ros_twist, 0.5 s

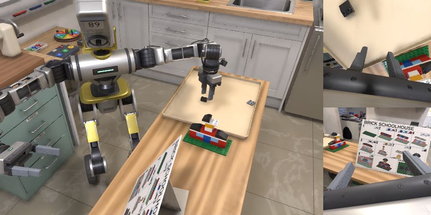R 640 -246 213, 40 91 -7, 87 -36 33, 110. L 358 413 126, 0 0 -100, 99 13 0, 44. Base. Camera 1235 -91 818, -75 25 -61, 31 95 1

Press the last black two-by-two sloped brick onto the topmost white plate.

right_twist: {linear: {x: 0.000, y: 0.000, z: 0.000}, angular: {x: 0.00, y: 0.00, z: 0.00}}
right_gripper: {position: 0.110}
left_twist: {linear: {x: -0.163, y: 0.077, z: -0.080}, angular: {x: 0.00, y: -0.01, z: 1.01}}
left_gripper: {position: 0.044}
cmd_vel: {linear: {x: 0.000, y: 0.000}, angular: {z: 0.000}}
